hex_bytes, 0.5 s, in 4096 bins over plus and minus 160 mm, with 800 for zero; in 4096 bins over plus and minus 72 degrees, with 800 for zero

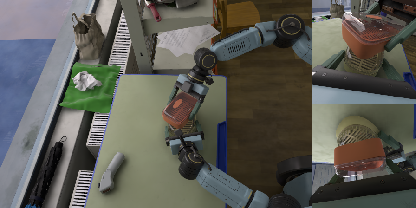R -30 904 614, -49 69 -53, 74 2 -67, 93. L -31 967 574, -12 37 92, 99 -1 13, 108. Camera 994, -11 81 58, 99 14 0

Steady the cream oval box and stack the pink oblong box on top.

88181088C7F98017F52D68008007FF800800800096
